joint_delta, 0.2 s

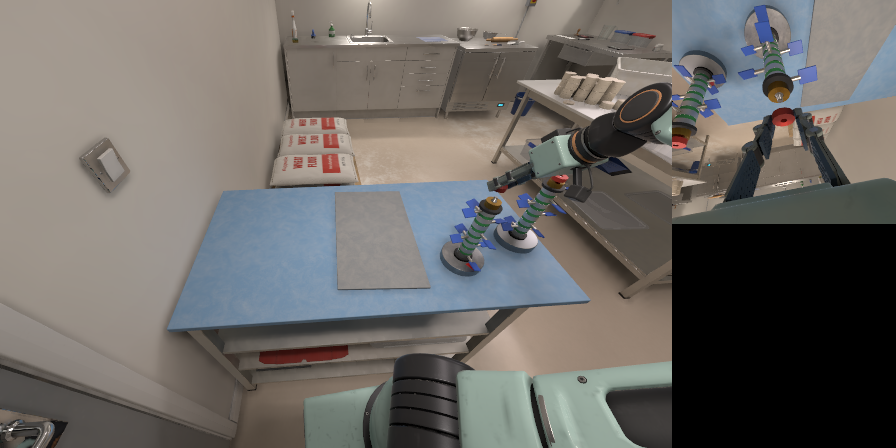R joints 114 46 89 100 -32 50 -26, 446 -367 313, 58 4 -82, -6 100 1, 35. Torso joints 341. Base. Camera 1 123 680, 70 -10 -71, -15 -99 0

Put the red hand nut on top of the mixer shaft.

R512500503516496486498490 B500500500
